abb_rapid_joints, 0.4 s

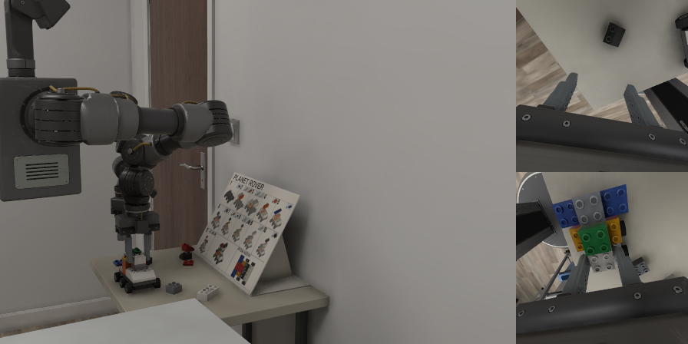R joints 88 0 -118 126 -68 -17 -53, 314 -63 86, 0 0 -100, 100 -6 0, 39. L joints 90 20 -118 127 -67 -17 -35, 368 159 92, 0 0 -100, -74 -67 0, 71. Torso joints 800. Base. Camera -253 -1456 571, 56 81 -16, 82 -57 1
T_ROB_R: MoveAbsJ [88.5,-0.2,-117.5,126.1,-68.2,-16.9,-53.1], vmax, fine, tool0;
T_ROB_R: g_MoveTo 38.8;
T_ROB_L: MoveAbsJ [89.7,20.1,-117.6,126.9,-67.2,-16.5,-34.6], vmax, fine, tool0;
T_ROB_L: g_MoveTo 70.8;
Set_torso [800.2];
Set_base [0.0,0.0,0.0];

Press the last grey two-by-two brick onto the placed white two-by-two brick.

T_ROB_R: MoveAbsJ [92.8,4.9,-115.4,129.5,-68.5,-13.3,-60.3], vmax, fine, tool0;
T_ROB_L: MoveAbsJ [89.7,19.9,-117.6,126.7,-67.2,-16.4,-34.5], vmax, fine, tool0;
Set_base [0.1,0.0,0.0];
